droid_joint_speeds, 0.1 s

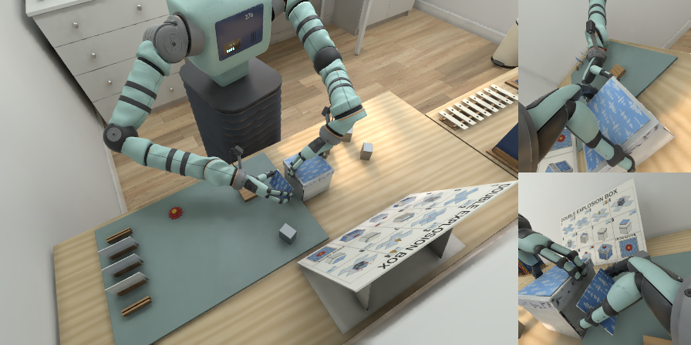R joints 25 62 -43 105 13 -6 122, 515 -188 67, 21 89 -40, 97 -22 2, 81, tips 13 -10 103, 17 87 105, 3 87 106. L joints 72 3 -31 51 98 -97 -28, 533 -101 94, 0 0 -100, 18 98 0, 81, tips 13 23 96, 18 -101 97, 4 -99 99. Torso joints 240. Base. Camera 850 -494 740, -49 34 -80, 63 77 -7

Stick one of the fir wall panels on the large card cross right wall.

[0.01, 0.01, 0.00, 0.02, 0.01, -0.02, 0.01, 0.13, 0.000, 0.000, 0.000, 0.000, 0.000, 0.000, 0.000, 0.000, 0.000, 0.00, 0.00, 0.00, -0.01, 0.00, 0.00, -0.01, 0.00, 0.000, 0.000, 0.000, 0.000, 0.000, 0.000, 0.000, 0.000, 0.000, 0.000, 0.000, 0.000, 0.00]
